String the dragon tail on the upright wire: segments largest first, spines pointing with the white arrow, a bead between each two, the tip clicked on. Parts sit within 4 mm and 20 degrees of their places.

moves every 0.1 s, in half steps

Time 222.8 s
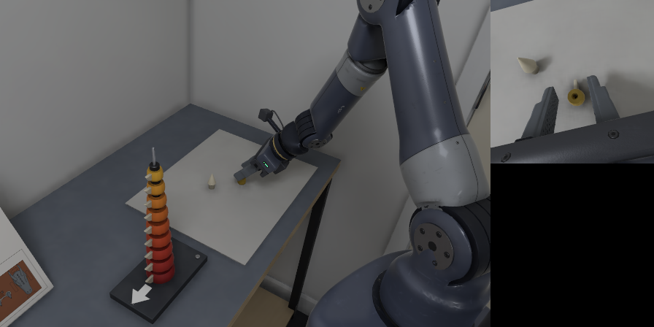C537 R513662452440575526540500592037e560538409

R499528498
R502512499
hold
hold
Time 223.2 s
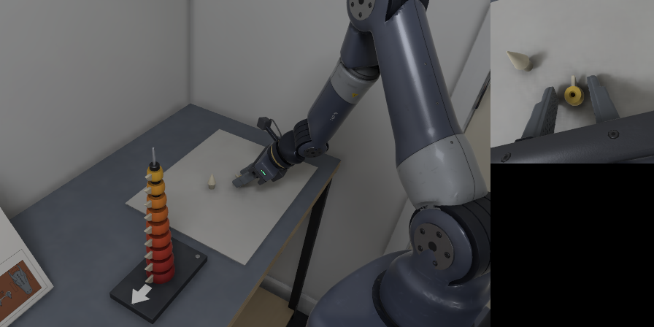C537 R512665452440575527541500591037e559541412

R502500499500500500463
hold
hold
hold
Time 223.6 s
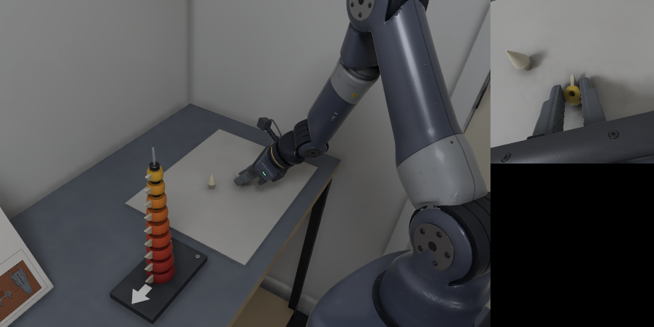C537 R513666452440575527541500591020e559541412

hold
hold
R502486499
R502466499
R500442496
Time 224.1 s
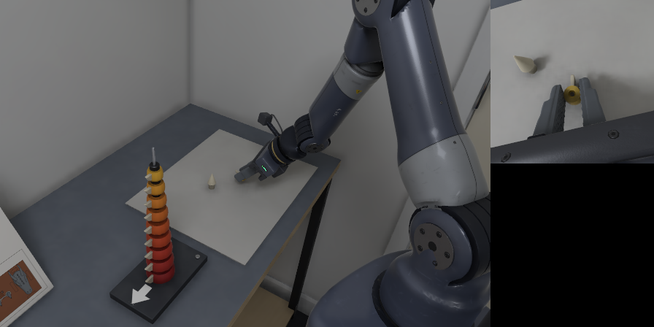C537 R513662452440575527541500591020e560538410

R494418487500496500500
R485406472500482500500
R477410456500464500500
R470418441499450498500
